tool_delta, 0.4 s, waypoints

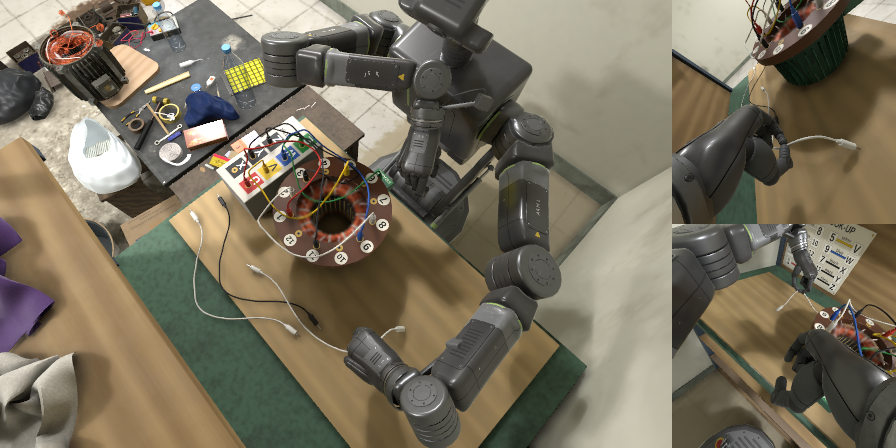R 192 679 360, 30 94 -16, -47 0 -88, 14, tips 17 26 106, 18 67 108, 7 44 74, -10 41 66, -22 39 59. L 50 735 18, -3 100 2, 71 3 -70, 0, tips 18 -39 107, 19 -52 108, 7 -45 63, -10 -43 56, -22 -42 51. Base. Camera 832, -2 93 37, 100 2 0

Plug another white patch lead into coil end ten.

R500500500500500500501t500500500i500500500m500501499r500500500l500500500 L559574460512496457500t503482487i504517488m500500501r500500500l500500500 B500500500
